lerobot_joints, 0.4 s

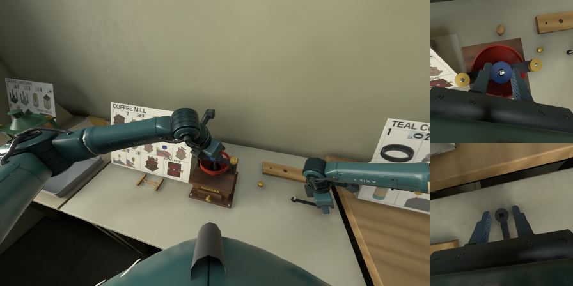R joints 83 62 -120 104 -117 84 158, 359 -429 15, -14 -49 -86, -96 29 0, 40. L joints 79 26 -82 110 -119 74 44, 467 -12 192, 38 -32 -87, -65 -76 0, 36. Torso joints 421. Base. Head -2 41. Camera 113 -2 557, 75 -2 -66, -3 -100 0
{"right_j1.pos": 82.5, "right_j2.pos": 62.4, "right_j3.pos": -119.5, "right_j4.pos": 104.2, "right_j5.pos": -117.3, "right_j6.pos": 84.1, "right_j7.pos": 158.4, "right_grip.pos": 36, "left_j1.pos": 78.6, "left_j2.pos": 26.3, "left_j3.pos": -81.9, "left_j4.pos": 110.3, "left_j5.pos": -119.1, "left_j6.pos": 74.2, "left_j7.pos": 44.3, "left_grip.pos": 33, "t1.pos": 421.1, "forward.pos": 0.0, "left.pos": 0.0, "turn_left.pos": 0.0, "pan.pos": -1.8, "tilt.pos": 41.2}

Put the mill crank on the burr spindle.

{"right_j1.pos": 82.3, "right_j2.pos": 62.5, "right_j3.pos": -119.5, "right_j4.pos": 103.9, "right_j5.pos": -117.1, "right_j6.pos": 83.4, "right_j7.pos": 158.1, "right_grip.pos": 0, "left_j1.pos": 78.6, "left_j2.pos": 26.2, "left_j3.pos": -81.9, "left_j4.pos": 110.3, "left_j5.pos": -119.1, "left_j6.pos": 74.2, "left_j7.pos": 44.3, "left_grip.pos": 42, "t1.pos": 420.8, "forward.pos": 0.0, "left.pos": -0.1, "turn_left.pos": 0.0, "pan.pos": -1.7, "tilt.pos": 41.2}
